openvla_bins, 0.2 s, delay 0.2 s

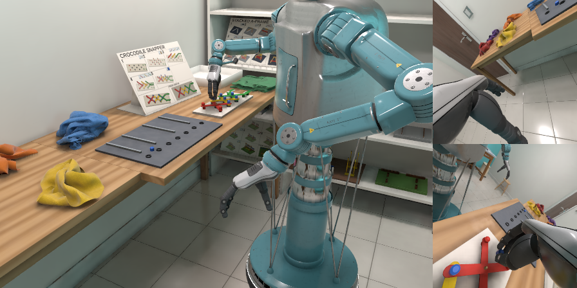R -9 -219 1689, -1 92 40, -30 38 -87, 7, tips 16 36 124, 24 58 125, 6 57 125. L 79 166 952, 0 91 41, 99 -6 13, 96, tips 15 12 123, 21 -106 124, 4 -106 125. Base. Camera 569, 0 -91 -41

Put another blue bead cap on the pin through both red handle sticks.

129 132 132 128 128 128 0 128 128 128 128 128 128 128 128 128 128 128 128 128 128 128 255 128 128 128 128 128 128 128 128 128 128 128 128
